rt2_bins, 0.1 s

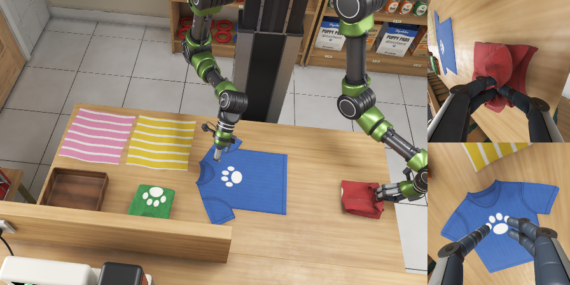R 336 -150 132, -1 0 -100, -94 34 0, 29, tips 0 -24 146, 12 22 147, -12 22 147. L 428 452 55, -5 -66 -75, 6 75 -66, 0, tips 0 5 141, 12 -9 145, -12 -8 144. Base. Camera 1111 -173 1356, -56 -1 -83, -7 100 4

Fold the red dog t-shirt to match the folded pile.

0 128 128 128 128 128 128 197 128 128 128 128 128 128 128 128 128 128 129 127 128 128 128 255 128 128 128 128 128 128 128 128 128 128 128 128
